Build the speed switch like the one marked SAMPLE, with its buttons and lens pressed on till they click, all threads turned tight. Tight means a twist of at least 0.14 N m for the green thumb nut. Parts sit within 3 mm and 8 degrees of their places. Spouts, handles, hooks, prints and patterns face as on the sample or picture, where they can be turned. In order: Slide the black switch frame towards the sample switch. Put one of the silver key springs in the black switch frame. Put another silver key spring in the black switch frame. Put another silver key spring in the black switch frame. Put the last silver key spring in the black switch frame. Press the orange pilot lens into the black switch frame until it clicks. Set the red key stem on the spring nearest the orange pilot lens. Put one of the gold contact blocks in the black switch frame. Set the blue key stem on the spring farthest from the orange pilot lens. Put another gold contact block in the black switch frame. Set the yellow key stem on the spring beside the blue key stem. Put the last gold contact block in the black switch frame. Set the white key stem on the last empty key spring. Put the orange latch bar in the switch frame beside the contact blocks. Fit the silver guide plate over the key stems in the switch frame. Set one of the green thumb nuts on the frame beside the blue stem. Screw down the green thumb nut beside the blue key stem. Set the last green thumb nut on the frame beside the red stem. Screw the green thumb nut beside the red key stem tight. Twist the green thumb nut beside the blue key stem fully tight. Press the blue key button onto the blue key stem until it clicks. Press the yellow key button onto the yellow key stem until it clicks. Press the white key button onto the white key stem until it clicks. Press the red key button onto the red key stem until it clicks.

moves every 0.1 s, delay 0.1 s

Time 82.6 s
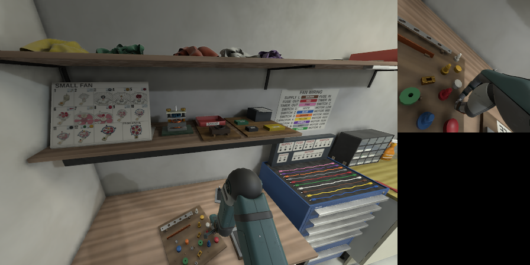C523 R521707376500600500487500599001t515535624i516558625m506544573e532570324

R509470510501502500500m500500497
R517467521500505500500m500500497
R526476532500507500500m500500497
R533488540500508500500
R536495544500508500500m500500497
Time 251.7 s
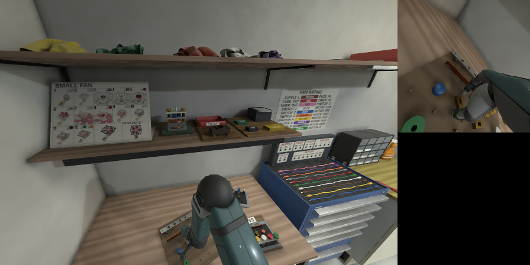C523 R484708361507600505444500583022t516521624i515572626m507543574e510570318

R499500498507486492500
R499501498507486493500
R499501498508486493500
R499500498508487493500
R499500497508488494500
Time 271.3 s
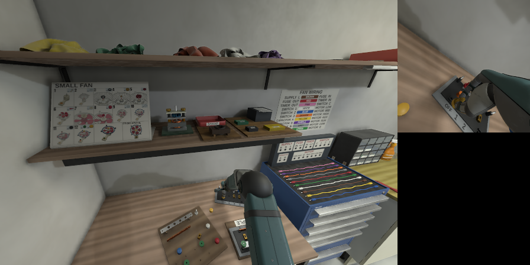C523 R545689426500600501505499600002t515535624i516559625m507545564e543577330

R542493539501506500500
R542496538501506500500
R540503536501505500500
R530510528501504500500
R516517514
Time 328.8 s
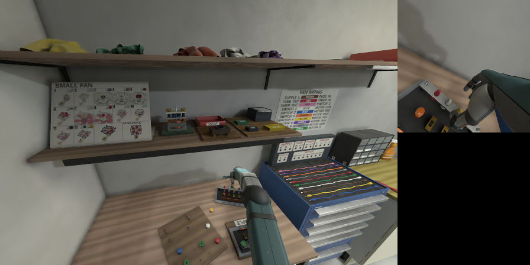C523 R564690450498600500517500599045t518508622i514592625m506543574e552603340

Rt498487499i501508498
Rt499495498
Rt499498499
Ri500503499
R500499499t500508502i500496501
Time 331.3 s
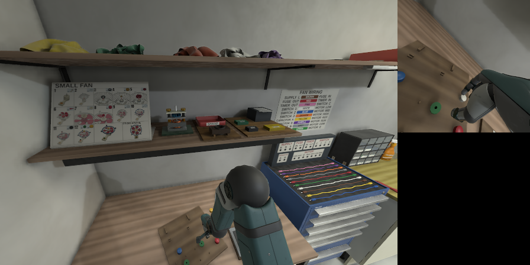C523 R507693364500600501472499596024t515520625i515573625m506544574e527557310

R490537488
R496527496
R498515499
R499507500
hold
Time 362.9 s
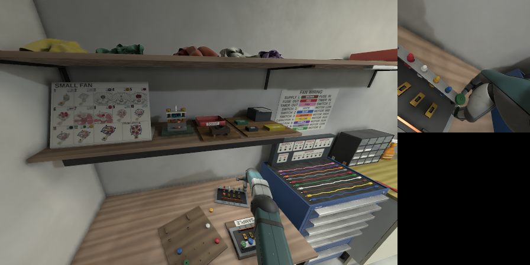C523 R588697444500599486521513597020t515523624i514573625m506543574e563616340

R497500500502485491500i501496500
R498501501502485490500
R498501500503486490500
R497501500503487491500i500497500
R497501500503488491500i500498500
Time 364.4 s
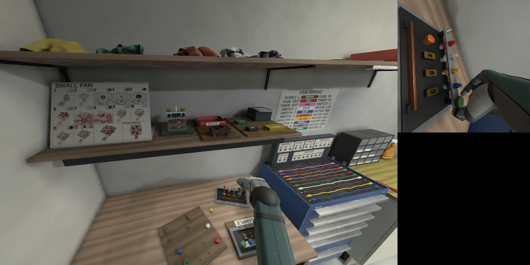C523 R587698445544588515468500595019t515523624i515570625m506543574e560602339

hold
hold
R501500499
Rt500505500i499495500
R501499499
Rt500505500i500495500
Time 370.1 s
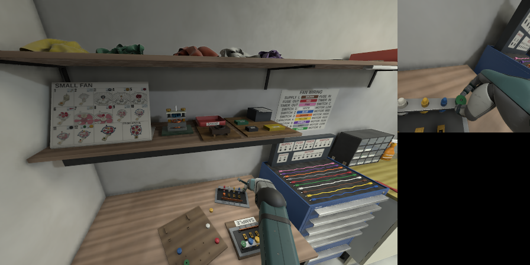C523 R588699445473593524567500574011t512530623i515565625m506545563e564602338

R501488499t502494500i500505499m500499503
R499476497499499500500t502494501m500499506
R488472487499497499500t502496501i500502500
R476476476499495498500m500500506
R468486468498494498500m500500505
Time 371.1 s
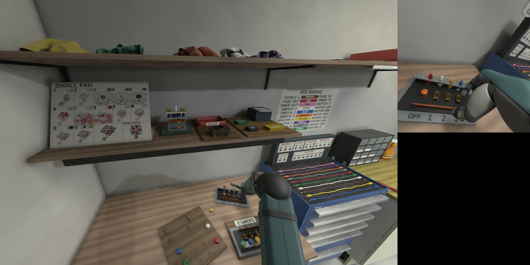C523 R568688423475595517555499584020t515522624i515571625m507543573e555576328

R460504462498490497500
R459504462497490497500
R459505463497489497500
R459505462498489497500
R460504462499489497500
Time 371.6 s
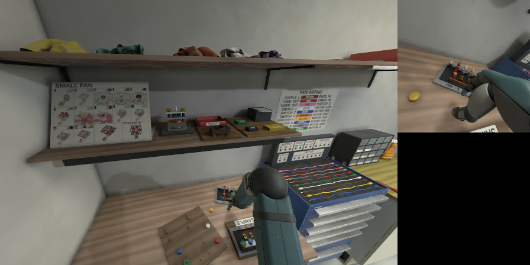C523 R547691402479597509538500593020t515522624i515571625m507544574e547566322

R460504462499488497500
R460505462498487497500
R459505462498487497500
R459504462499486497500
R459504462499485497500
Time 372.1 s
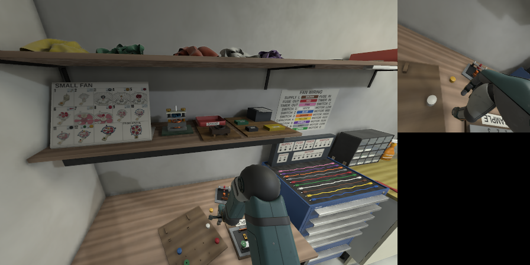C523 R527693381483599503516500599020t515522624i515571625m507544574e537561316

R459504462500485497500
R459505462500484497500
R459505461500484497500
R458505460500483497500
R458504460500482497500
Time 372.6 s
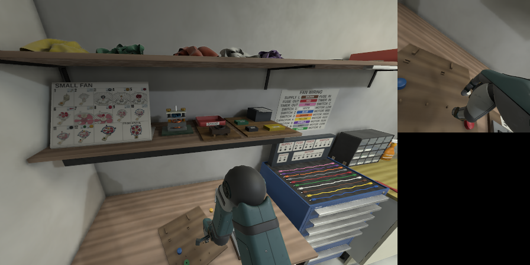C523 R506696360489599499486499599020t515522624i515571625m507544574e525558312

R459505461500481497500
R461512464501482498500
R466521468501485499500
R478524480500491499500
R490522492499496500500
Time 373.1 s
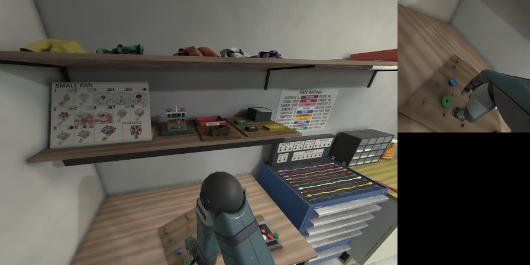C523 R487701341495600498455499589020t515522624i515571625m507544574e511562309

R497514498
R499506499
R499502499
hold
hold
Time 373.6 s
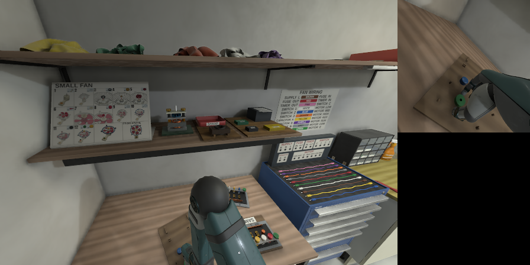C523 R485708338496600497452500588020t515522624i515571625m507544574e506568313

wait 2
R500500501t500503500i500497500
R499500502500500500500t501507499i501493499m500500498
Rt500505500i500495500m500500501
Rt500504500i500496500
Rt500499500i499500500
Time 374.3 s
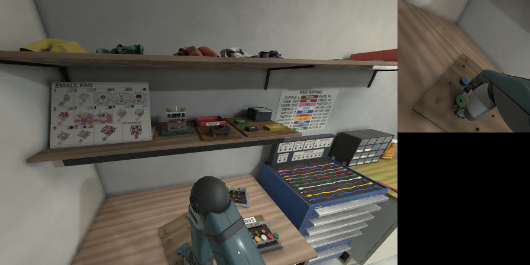C523 R484708339495600497452500588014t515527624i515567625m507544573e506568313

Rt500504499i500495499m500500499
Rt501509497i502491497m500500497
R500498500t500505499i501495499
R501490500t500507499i501494499m500500497
R502480503500501500500m500500497
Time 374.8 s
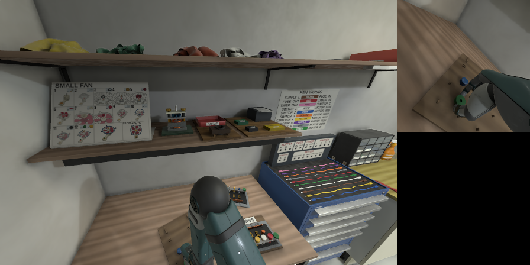C523 R484707339495600497452500588012t516528624i516565625m507544572e506567313

R509477517500504500500m500500497
R516479532500508500500t500508498i501492498m500500497
R522485544500511500500m500500497
R525491549500512500500m500500497
R526493550500511500500t500508498i501491498m500500497
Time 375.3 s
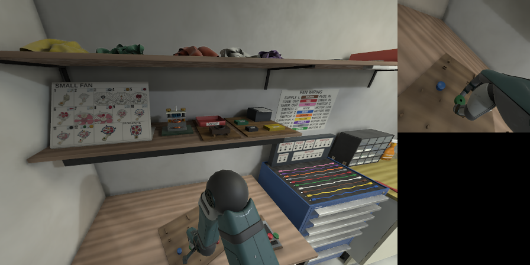C523 R491697354495600498464500593011t515529624i516565625m507544567e516559309

R526493551501510500500t500510498i501489497m500500497
R527493551501509500500t500511498i501488497
R527493550501509500500t501512497i502487496m500501498
R527494550500508500500
R527493550500508500500
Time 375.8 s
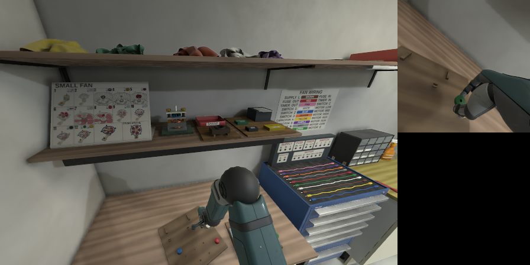C523 R504694380495600499482500598011t515529624i515565625m507544563e525562315

R527493550501507500500
R526493550501507500500
R526494550501506500500
R526493550501506500500
R526493550501505500500
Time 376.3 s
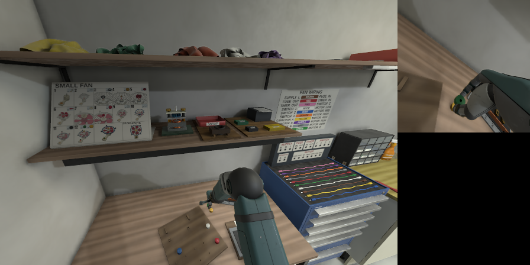C523 R518690408495600500495500600011t516529624i516564625m507545563e532569323

R526493549501505500500
R526493549501505500500
R526493549501505500500
R525494549501504500500
R525495549501504500500
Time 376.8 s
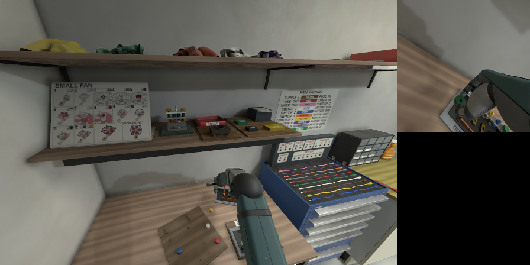C523 R531687435495600500504500600011t516529624i516564625m507545563e538581333

R524500548501503500500
R521507543501503500500
R513514526
R506518510
R501513502
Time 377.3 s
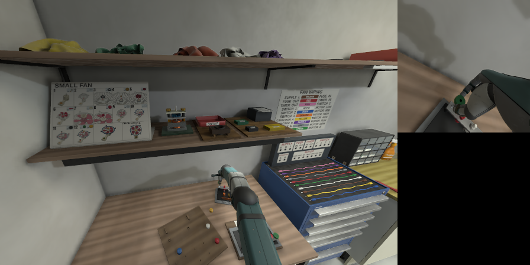C523 R541690454495600501509500600011t516529624i516564625m507545563e543606341

R500507501
Rt500511497i501490497
Rt500507498i501494498
R500500499500500500500t499505499i500496499m500500501
Rt500505499
Rm500500502
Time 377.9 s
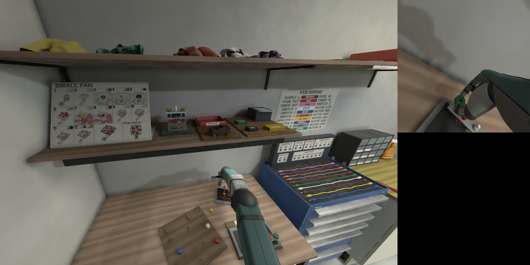C523 R541693455495600501509499600012t515529624i516565625m507545563e543609342

Ri501494499
hold
hold
R499502498
R499505497
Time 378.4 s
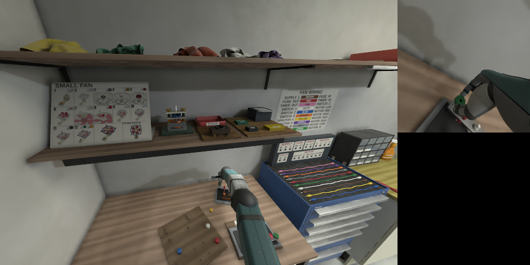C523 R541693455495600501509499600012t515528624i515565625m507545565e543609342

R499507498
R500507499
R500507500
R500508500
R500505500
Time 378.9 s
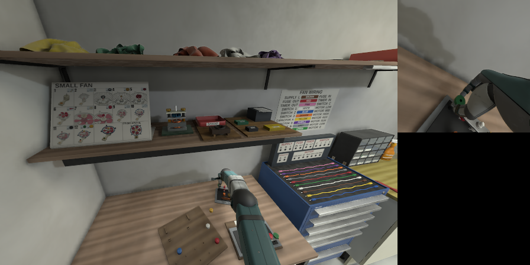C523 R541697454495600501509499600012t515528624i515565625m507545565e543611343

hold
Rt500507498i501493498
Rm500500499
R500501500t500505499i500495499
Rt500501500i500498500m499500500
Rt500499500i500501500m500500501
Rt500497500i500503500
Rt500495500i500505500
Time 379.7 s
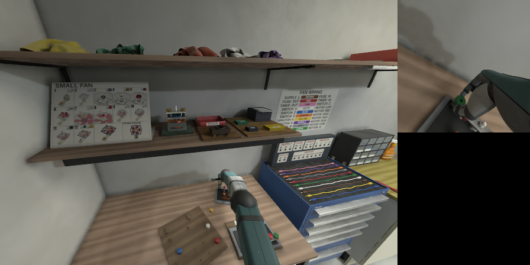C523 R541697454495600501509499600013t515528624i515567625m506545565e543611343

hold
Ri500502500m500499503
Rm500499505
Rm500500506
Rm499500506
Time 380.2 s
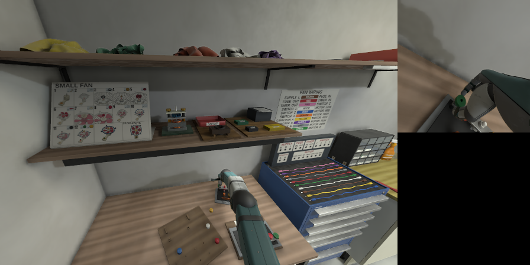C523 R541698454495600501509499600019t515523624i515571625m507544569e543611343

Rm499500502
Rm500500502
Rm500500502
Rm500500502
R501498499497498499500
R501497498494496497500
R502497499493495497500
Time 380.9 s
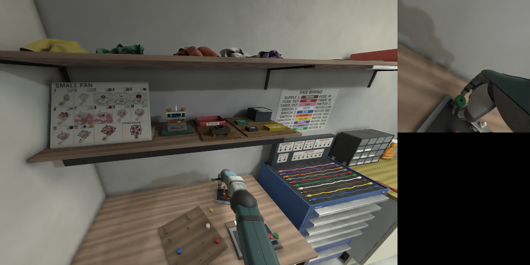C523 R541697454496600500508501600019t515523624i515571625m506544574e543612343

R503497498493496497500
R507498494493498498500
R511498489494501500500
R509499484
R503500482
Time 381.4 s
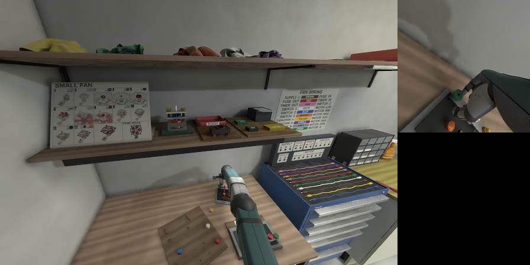C523 R544696451499599487504513599021t515523624i515573626m506544574e544617343

R495500483499499500500i500496499
R488500487499498500500
R484500494500497500500
R482500501500497500500i501499500
R485500509500498500500
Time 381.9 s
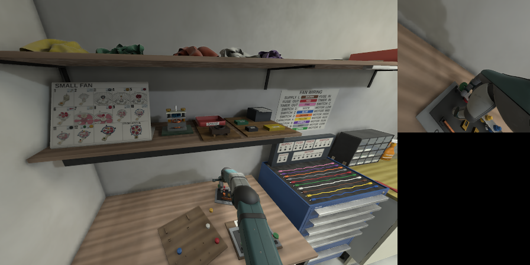C523 R541696444500599486502514599019t515523624i515569625m506544574e543604341

R490501515500499500500i500501501
R497500517
R505500517501501500500i499503501
R512501512503502500500i499503500
R517501506503502500500
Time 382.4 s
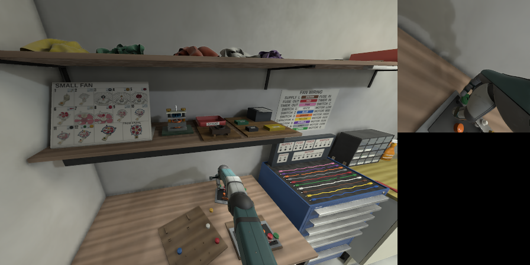C523 R538696451500599486500514599019t515523624i516569626m506544574e541617343

R519500498500503500500
R518500491497503500500
R511500486i500496499
R503500482i500495499
R495500482500499500500
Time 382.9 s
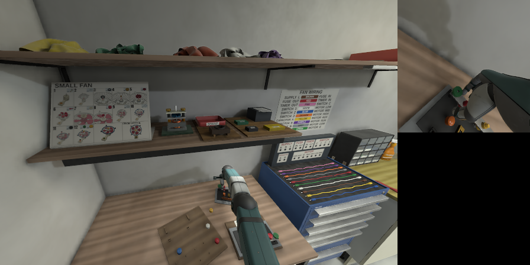C523 R545696449499599486504514599021t515523624i515574625m506544574e544614343

R489500486500498500500i500496500
R484500494499498500500i501497500
R482500502499497500500
R485500509i500501500
R491500514500499500500
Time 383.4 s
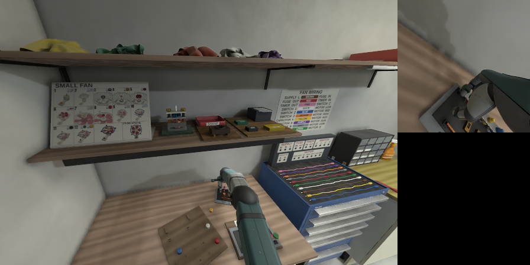C523 R539696444500599486501514599019t515523624i515569625m506544574e542605342

R498500517
R505501517502501500500i500502501
R512501512503502500500i499502501
R517501506503502500500i499503501
R519501498500503500500
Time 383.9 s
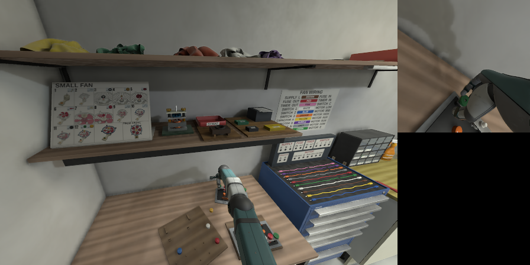C523 R539696452500599488501512599020t515523624i516571626m506544574e542619343

R518501491497503500500
R511500486i500496499
R504500482i500495499
R495499482499499500500
R488499486500498500500
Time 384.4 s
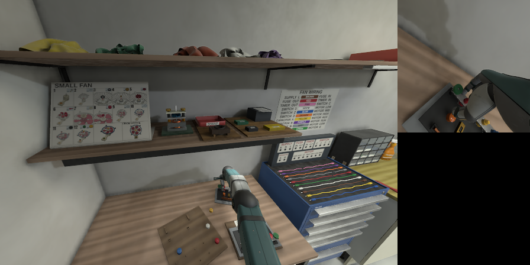C523 R545697447499599486504514599020t515523624i515573626m506544574e544610342

R484500494500498500500i501497500
R483500502500497500500
R485501509i501500500
R490501514i500501500
R498500517
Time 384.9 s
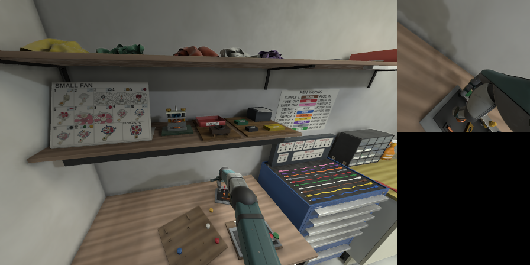C523 R538696445500599486500514599019t515523624i516569625m506544574e541607342

R505500517i499502500
R511501512502501500500
R514501506503502500500i499503500
R512500502i499501500
R508501500501501500500
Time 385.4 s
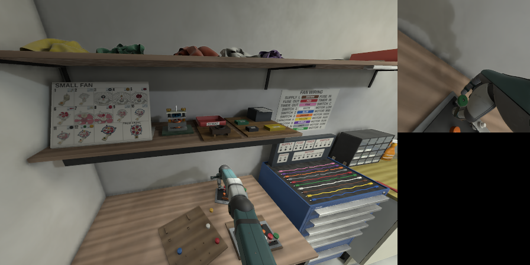C523 R540696452500599488501512599021t515523624i515573625m506544574e542620343

Ri499497500
Ri499496500
Ri500496500
hold
Ri501495499
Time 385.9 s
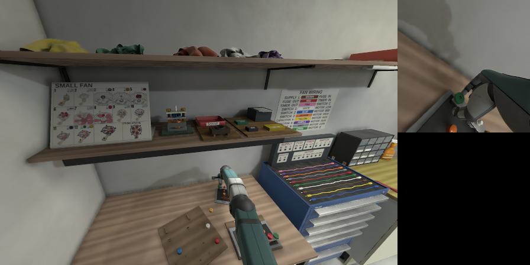C523 R542697452500599489502511599021t515523624i514573626m506544574e543619343

hold
hold
Ri500495499
hold
Ri501494500
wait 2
Ri501494499
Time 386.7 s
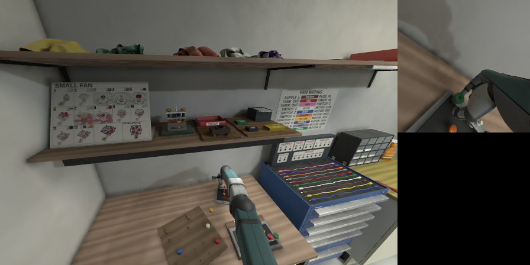C523 R542697452500599489502511599020t515523624i515572626m506544574e543619343

Ri501493499
R501500499
R506500495498501500500
R511500490496502500500i500493498
R508500485
R502500482
R494499483
